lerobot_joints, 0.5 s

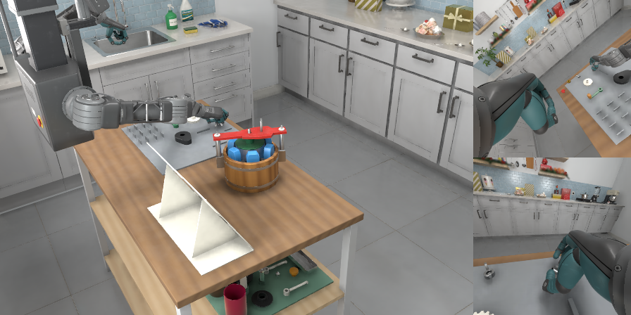R joints 74 1 -105 59 -157 59 -49, 703 66 26, 40 33 -86, 82 -54 18, 16, tips 17 25 106, 17 69 107, 6 44 74, -10 40 66. L joints 84 97 -50 124 98 -83 20, 399 400 389, 0 0 -100, -98 17 0, 0, tips 17 -39 106, 19 -51 108, 7 -43 68, -10 -41 60. Torso joints 379. Base. Camera -311 -1716 1035, 45 73 -51, 83 -55 -6
{"right_j1.pos": 74.0, "right_j2.pos": 1.3, "right_j3.pos": -104.7, "right_j4.pos": 59.5, "right_j5.pos": -157.2, "right_j6.pos": 58.9, "right_j7.pos": -49.1, "right_grip.pos": 17, "right_thumb_x.pos": 17.3, "right_thumb_y.pos": 25.2, "right_thumb_z.pos": 105.9, "right_index_x.pos": 17.2, "right_index_y.pos": 69.1, "right_index_z.pos": 107.2, "right_middle_x.pos": 6.2, "right_middle_y.pos": 43.7, "right_middle_z.pos": 74.1, "right_ring_x.pos": -10.1, "right_ring_y.pos": 40.2, "right_ring_z.pos": 66.1, "left_j1.pos": 84.3, "left_j2.pos": 97.2, "left_j3.pos": -50.2, "left_j4.pos": 124.2, "left_j5.pos": 97.9, "left_j6.pos": -82.7, "left_j7.pos": 19.9, "left_grip.pos": 0, "left_thumb_x.pos": 17.3, "left_thumb_y.pos": -39.5, "left_thumb_z.pos": 106.0, "left_index_x.pos": 19.3, "left_index_y.pos": -50.9, "left_index_z.pos": 107.6, "left_middle_x.pos": 6.5, "left_middle_y.pos": -43.4, "left_middle_z.pos": 68.4, "left_ring_x.pos": -10.0, "left_ring_y.pos": -41.4, "left_ring_z.pos": 60.3, "t1.pos": 379.3, "forward.pos": 0.0, "left.pos": 0.0, "turn_left.pos": 0.0}

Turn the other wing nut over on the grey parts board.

{"right_j1.pos": 74.5, "right_j2.pos": -0.3, "right_j3.pos": -109.2, "right_j4.pos": 57.1, "right_j5.pos": -155.9, "right_j6.pos": 56.5, "right_j7.pos": -45.9, "right_grip.pos": 17, "right_thumb_x.pos": 17.4, "right_thumb_y.pos": 25.2, "right_thumb_z.pos": 105.9, "right_index_x.pos": 17.1, "right_index_y.pos": 69.2, "right_index_z.pos": 107.3, "right_middle_x.pos": 6.3, "right_middle_y.pos": 43.7, "right_middle_z.pos": 74.2, "right_ring_x.pos": -10.1, "right_ring_y.pos": 40.2, "right_ring_z.pos": 66.1, "left_j1.pos": 84.3, "left_j2.pos": 97.1, "left_j3.pos": -50.1, "left_j4.pos": 124.1, "left_j5.pos": 98.0, "left_j6.pos": -82.9, "left_j7.pos": 19.9, "left_grip.pos": 0, "left_thumb_x.pos": 17.4, "left_thumb_y.pos": -41.0, "left_thumb_z.pos": 105.0, "left_index_x.pos": 19.3, "left_index_y.pos": -49.6, "left_index_z.pos": 106.7, "left_middle_x.pos": 6.5, "left_middle_y.pos": -43.5, "left_middle_z.pos": 68.9, "left_ring_x.pos": -10.1, "left_ring_y.pos": -41.4, "left_ring_z.pos": 60.2, "t1.pos": 378.2, "forward.pos": 0.0, "left.pos": 0.0, "turn_left.pos": 0.0}
